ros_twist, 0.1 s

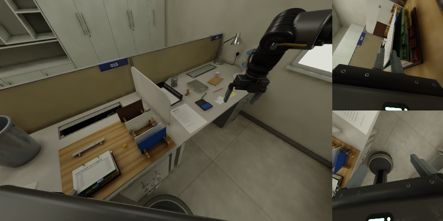R 569 -285 428, 0 0 -100, 0 -100 0, 110. L 156 475 83, 97 -24 -6, -9 -10 -99, 17. Base. Camera 130 10 776, 69 8 -72, 12 -99 0

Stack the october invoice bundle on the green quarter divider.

right_twist: {linear: {x: 0.000, y: 0.000, z: 0.000}, angular: {x: 0.00, y: 0.00, z: 0.00}}
right_gripper: {position: 0.110}
left_twist: {linear: {x: -0.098, y: 0.020, z: 0.036}, angular: {x: -0.10, y: 0.21, z: -0.01}}
left_gripper: {position: 0.016}
cmd_vel: {linear: {x: 0.000, y: 0.000}, angular: {z: 0.00}}
